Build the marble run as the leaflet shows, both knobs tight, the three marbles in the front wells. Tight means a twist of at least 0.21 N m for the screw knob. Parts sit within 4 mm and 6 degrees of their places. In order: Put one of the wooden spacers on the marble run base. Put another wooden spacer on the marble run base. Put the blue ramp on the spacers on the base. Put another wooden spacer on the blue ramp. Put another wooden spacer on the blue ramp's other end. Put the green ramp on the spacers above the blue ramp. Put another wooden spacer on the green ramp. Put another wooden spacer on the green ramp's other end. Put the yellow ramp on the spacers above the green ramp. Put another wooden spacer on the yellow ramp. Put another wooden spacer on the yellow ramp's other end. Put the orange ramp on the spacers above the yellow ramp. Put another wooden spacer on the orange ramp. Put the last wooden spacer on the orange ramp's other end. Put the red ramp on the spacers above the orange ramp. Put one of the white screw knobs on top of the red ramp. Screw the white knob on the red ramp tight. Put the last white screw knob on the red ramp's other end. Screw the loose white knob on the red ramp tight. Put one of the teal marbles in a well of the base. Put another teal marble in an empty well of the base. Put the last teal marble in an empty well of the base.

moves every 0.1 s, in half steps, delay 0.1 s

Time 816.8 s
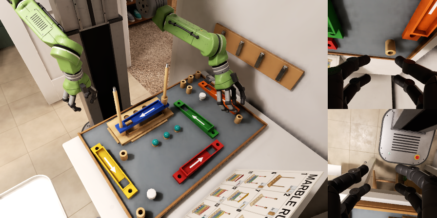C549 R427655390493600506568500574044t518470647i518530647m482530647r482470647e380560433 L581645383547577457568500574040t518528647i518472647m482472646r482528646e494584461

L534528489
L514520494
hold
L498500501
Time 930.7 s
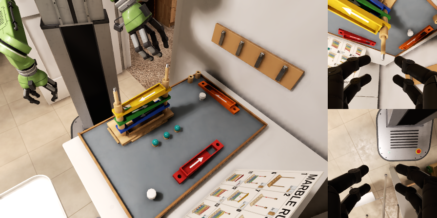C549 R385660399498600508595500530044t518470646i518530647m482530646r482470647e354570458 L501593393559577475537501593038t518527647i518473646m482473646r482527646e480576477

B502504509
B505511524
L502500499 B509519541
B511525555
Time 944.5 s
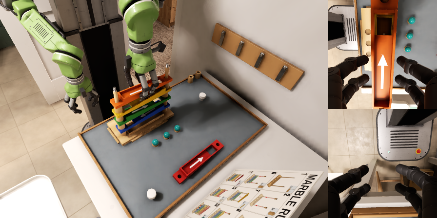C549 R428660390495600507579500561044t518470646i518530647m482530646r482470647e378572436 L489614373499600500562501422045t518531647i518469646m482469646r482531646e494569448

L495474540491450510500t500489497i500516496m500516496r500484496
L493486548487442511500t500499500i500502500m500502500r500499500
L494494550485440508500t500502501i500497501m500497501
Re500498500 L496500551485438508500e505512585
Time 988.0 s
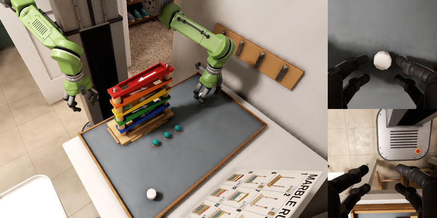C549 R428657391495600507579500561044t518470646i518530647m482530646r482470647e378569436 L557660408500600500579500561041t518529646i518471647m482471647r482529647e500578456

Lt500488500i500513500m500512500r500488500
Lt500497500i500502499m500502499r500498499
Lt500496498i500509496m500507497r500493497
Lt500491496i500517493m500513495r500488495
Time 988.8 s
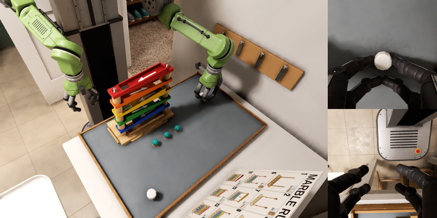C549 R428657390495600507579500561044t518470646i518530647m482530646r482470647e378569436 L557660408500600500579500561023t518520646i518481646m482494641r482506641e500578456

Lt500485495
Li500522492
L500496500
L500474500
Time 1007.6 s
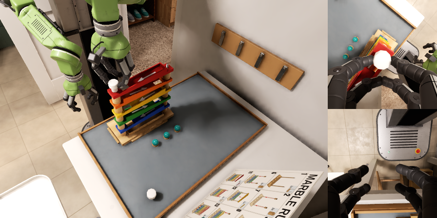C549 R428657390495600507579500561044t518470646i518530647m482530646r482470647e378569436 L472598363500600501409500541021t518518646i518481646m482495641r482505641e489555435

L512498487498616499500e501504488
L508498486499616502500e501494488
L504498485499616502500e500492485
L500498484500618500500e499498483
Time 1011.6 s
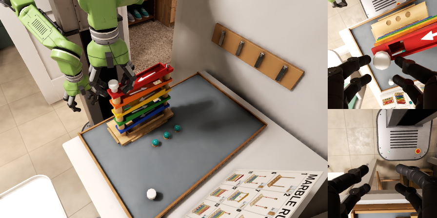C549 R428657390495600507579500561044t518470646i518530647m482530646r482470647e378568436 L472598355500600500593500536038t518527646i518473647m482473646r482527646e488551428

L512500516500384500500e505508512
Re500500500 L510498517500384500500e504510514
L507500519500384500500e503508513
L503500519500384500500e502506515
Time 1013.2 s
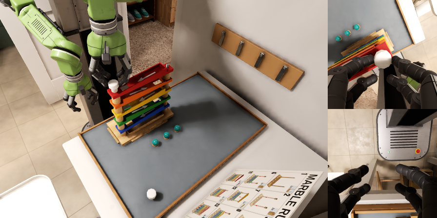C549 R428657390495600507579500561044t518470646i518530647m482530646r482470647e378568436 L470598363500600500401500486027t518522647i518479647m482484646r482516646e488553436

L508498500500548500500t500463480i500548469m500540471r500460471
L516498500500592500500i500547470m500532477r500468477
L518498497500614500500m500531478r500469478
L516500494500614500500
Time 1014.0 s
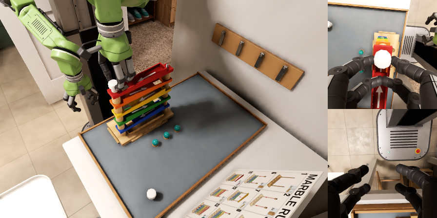C549 R428657390495600507579500561044t518470646i518530647m482530646r482470647e378568435 L474598361500600500438500579021t518518646i518481646m482495642r482505641e489557434

L505498495499556502500t500467481i500547470r500470479e500496494
L504498493499556502500
L502498494500554500500m500530479e500496492
Re498504499 L502498494500554500500e500492494
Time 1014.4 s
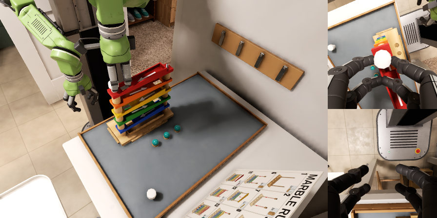C549 R428657390495600507579500561044t518470646i518530647m482530646r482470647e378568436 L475598360500600500476500597021t518518646i518481646m482495642r482505641e489557432

L502498494500556500500
L502498494500556500500
L500498494500556500500e498498491
L500498494499556502500
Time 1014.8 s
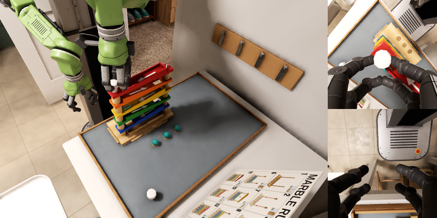C549 R428657390495600507579500561044t518470646i518530647m482530646r482470647e378569436 L475598358500600500517500599021t518518646i518481646m482495642r482505641e489556430

Re500500500 L500498494499556502500e500494494
L497498495500556500500
L495498496500556500500
L495498496500556500500
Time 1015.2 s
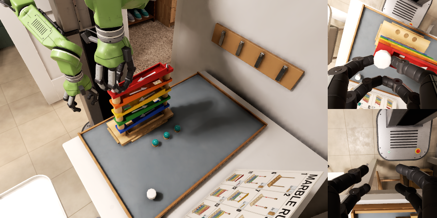C549 R428657390495600507579500561044t518470646i518530647m482530646r482470647e378568436 L474598356500600500555500583021t518518646i518481646m482495642r482505641e489556429

Re500502500 L497498497500554500500e497496495
L496498499500556500500
L494498498500556500500
L494498498500556500500e498500493
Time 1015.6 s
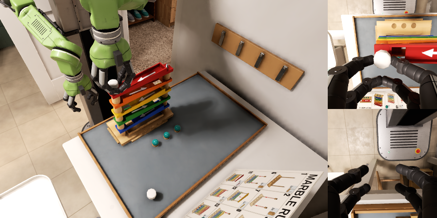C549 R428657390495600507579500561044t518470646i518530647m482530646r482470647e378569436 L473598355500600500584500554021t518518646i518481646m482495642r482505641e488556427

L494498500500556500500
Re500502500 L494498500500556500500e497496497
L493498502500556500500
L495498503500554500500
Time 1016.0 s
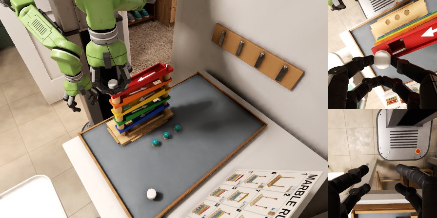C549 R428657390495600507579500561044t518470646i518530647m482530646r482470647e378569436 L471598354500600500599500515021t518518646i518481646m482495642r482505641e487556426

Re500502500 L495498505500554500500e498494501
L495498505500556500500
L494498507500556500500
L494500507500556500500
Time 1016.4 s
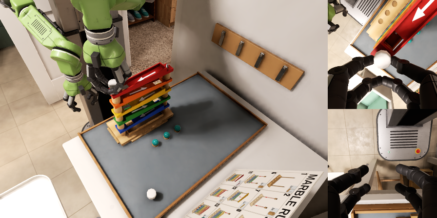C549 R428657390495600507579500561044t518470646i518530647m482530646r482470647e378569436 L469598354500600500596500474021t518518646i518481646m482495642r482505641e487556426

Re500502500 L494500507500556500500e497498503
L495500509500556500500
L497498510500556500500
L497498510500556500500e498498506
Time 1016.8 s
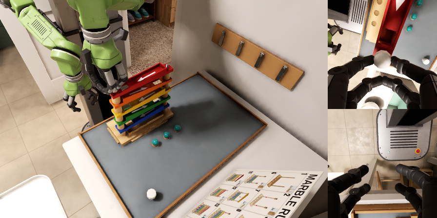C549 R428657390495600507579500561044t518470646i518530647m482530646r482470647e378569436 L467598355500600500577500437021t518518646i518481646m482495642r482505641e486556427

Re502496501 L497500510500554500500e500492508
L497500510500554500500e500498506
L499500512500556500500e501504504
Re499504502 L501498513500556500500e502498509
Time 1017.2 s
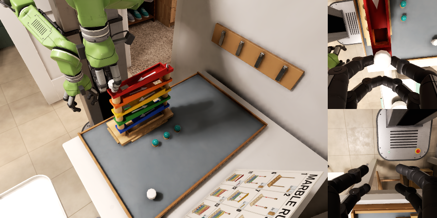C549 R428657390495600507579500561044t518470646i518530647m482530646r482470647e378569436 L466598356500600500545500411021t518518646i518481646m482495642r482505641e486556428

L501498513500556500500t501466481m500531478e502498509
L501500511500556500500e502500509
L503500511500556500500e502500509
L505498512500554500500e502500507
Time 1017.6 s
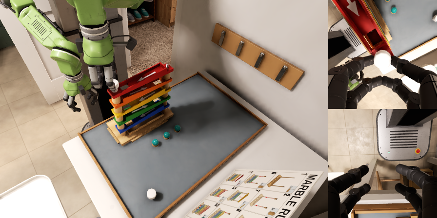C549 R428657390495600507579500561044t518470646i518530647m482530646r482470647e378570436 L465598358500600500505500400021t519518646i518481646m482496642r482505641e486556429

L505498512500554500500e504500507
L505500512500556500500e502502507
L507500510500556500500e504500507
L507500510500554500500e504502507
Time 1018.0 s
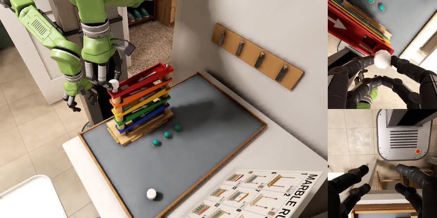C549 R428657390495600507579500561044t518470646i518530647m482530646r482470647e378569436 L466598360500600500464500407021t519518646i518481646m482496642r482505641e486556431

L509498511500554500500e504504507
L510498509500556500500
L510498509500556500500
L510500507500554500500
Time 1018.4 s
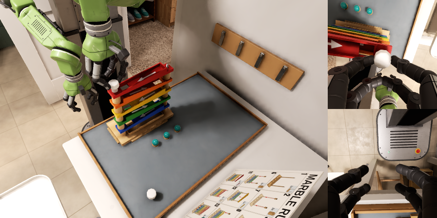C549 R428657390495600507579500561044t518470646i518530647m482530646r482470647e378569436 L467598362500600501429500430021t519518646i518481646m482496642r482505641e487557433

L510500507500554500500
L509498505500552500500
L507498504500532500500
hold
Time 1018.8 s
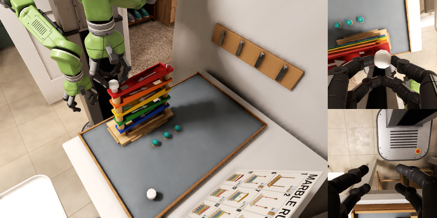C549 R428657390495600507579500561044t518470646i518530647m482530646r482470647e378569436 L468598363500600501407500463021t519518646i518481646m482496642r482505641e487560433

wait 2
Lt500482492i500526489m500517491r500483491
Lt500501500i500501500m500501500r500499500
Li500499500m500499500r500501500
Lt500501500i500498500r500501500
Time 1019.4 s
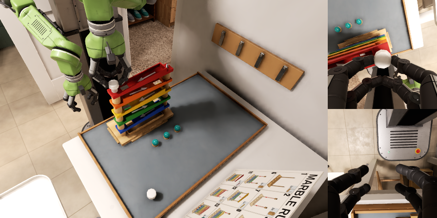C549 R428657390495600507579500561044t518470646i518530647m482530646r482470647e378569436 L469598363500600501405500468023t519520646i518481647m482495642r482506642e488560433

Lt500500499i500498499m500499499r500501499
Lt500501500i500498500m500498500r500502500
Lt500504500i500496500m500489502r500510502
Li500497500m500487503r500513503
Lm500487503r500512503
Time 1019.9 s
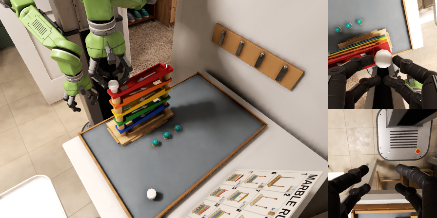C549 R428657390495600507579500561044t518470646i518530647m482530646r482470647e378569436 L469598363500600501405500468031t519524647i518477647m482488643r482512643e488560433

Lt499499500r500508503
L498500499500474500500t499501500i500497500m500492502r500508502
L491500495500428500500
L488500490500396500500
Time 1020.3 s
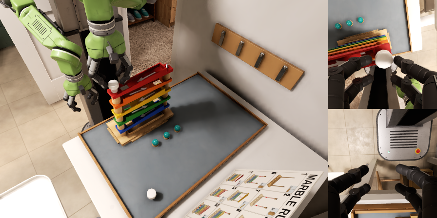C549 R428657390495600507579500561044t518470646i518530647m482530646r482470647e378569436 L468598363500600501411500454035t518526647i518475646m482476646r482524647e488559433

L489500489498386499500
L492498485498384499500m500499500r500501500
L496498484500384500500
L500498484500384500500
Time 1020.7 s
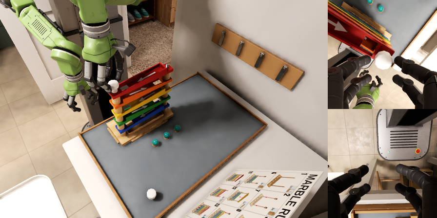C549 R428657390495600507579500561044t518470646i518530647m482530646r482470647e378569436 L466598360500600500476500403038t518527647i518473647m482474647r482526647e487554432

L504498485498384499500e499490487
L508500486498384499500e501496490
L510500486499384502500e501496488
L513498489500384500500e503494490
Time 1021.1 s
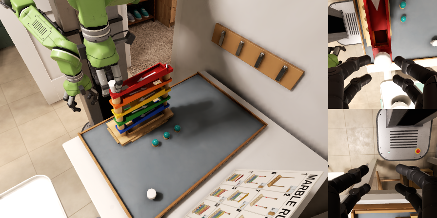C549 R428657390495600507579500561044t518470646i518530647m482530646r482470647e378570436 L467598356500600500559500419038t518527647i518473647m482473647r482527647e486551429

L516500494500384500500e504500495
L518498497500384500500e505502497
L519500499500384500500e506502500
L520498503500384500500e505502504
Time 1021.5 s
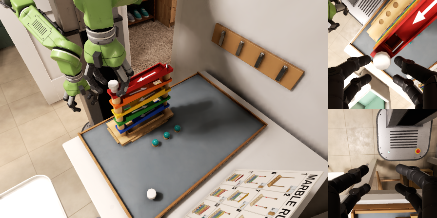C549 R428657390495600507579500561044t518470646i518530647m482530646r482470647e378570436 L470598354500600500600500493038t518527647i518473647m482473647r482527647e487550428

L519498507500384500500e506502508
L516500511500384500500e506504510
L513500514500384500500e505508512
Re500498500 L510498515500384500500e505510512
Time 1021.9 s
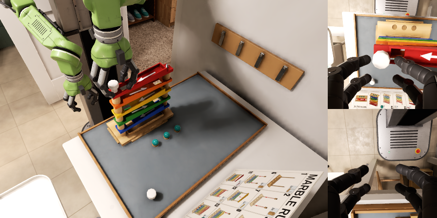C549 R428657390495600507579500561044t518470646i518530647m482530646r482470647e378570436 L474598356500600500569500572038t518527647i518473647m482473647r482527647e489551429

L507498519500384500500e504508514
L505498520500384500500e503506513
L501500519502384501500e503508513
L495500517500384500500e501504511
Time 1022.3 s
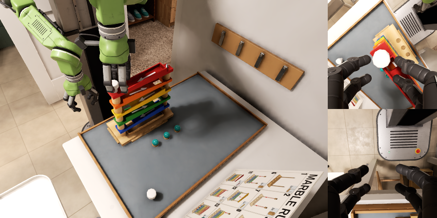C549 R428657390495600507579500561044t518470646i518530647m482530646r482470647e378570436 L475597359500600500490500600038t518527647i518473647m482473647r482527647e489553433

L493500517500382500500e501504513
L489498516500382500500e499504510
Re500496500 L486500513502384501500e496502505
L485500508500384500500e497500503
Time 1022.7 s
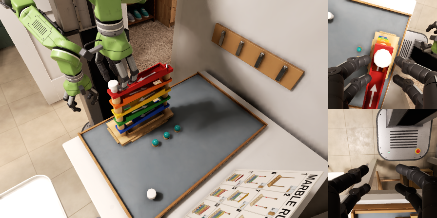C549 R428657390495600507579500561044t518470646i518530647m482530646r482470647e378570436 L473597362500600500417500556038t518527647i518473647m482473647r482527647e489554435

L484500504500384500500e497494503
L486500504500410500500
L493498502500456500500
L499500502500488500500
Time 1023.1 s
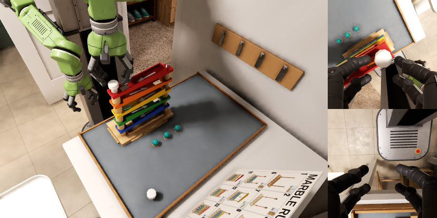C549 R428657390495600507579500561044t518470646i518530647m482530646r482470647e378569436 L470597363500600500401500487038t518527647i518473647m482473647r482527647e489553436

hold
hold
Lt500494500i500505500m500506500r500494500
L501500498t500488500i500511500m500512500r500489500
Lt500488500i500512500m500512500r500488500
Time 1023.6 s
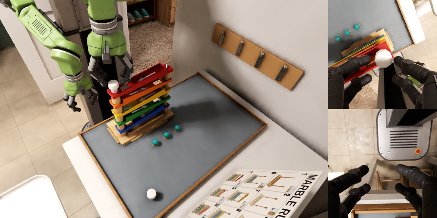C549 R428657390495600507579500561044t518470646i518530647m482530646r482470647e378569436 L470597363500600500401500486033t518524647i518475647m482476647r482524647e489552436

Lt500498499i500503499m500504499r500496499
Lt500488494i500517492m500516492r500484492
Lt501476487i500534481m500530482r500470482
Lt501468482i500542473m500536475r500464475
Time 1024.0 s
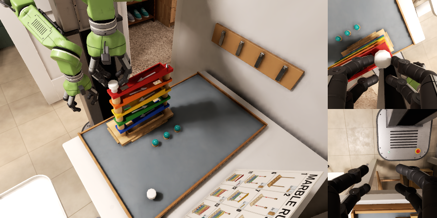C549 R428657390495600507579500561044t518470646i518530647m482530646r482470647e378569436 L470598363500600500401500486023t518519646i518481646m482491643r482510643e488552436

Lm500527482r500473482
Lt500466481i500544472m500529481r500471481
L504498501500514500500t499467482
L508498502500536500500
